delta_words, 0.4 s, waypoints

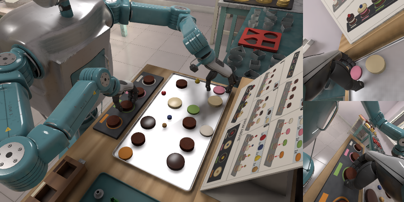R -128 576 580, 0 100 0, 62 0 79, 40, tips 15 19 125, 21 74 125, 4 74 126. L 233 584 654, 0 100 0, -99 0 15, 56, tips 15 -12 125, 21 -82 125, 4 -82 125. Base. Camera 1403, -4 70 72, 100 6 0

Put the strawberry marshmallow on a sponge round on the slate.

R tipaway 0 open 4t500497500i500503500m500503500 L down 1 tipaway 0 close 14t500494500i500509500m500509500 B500500500
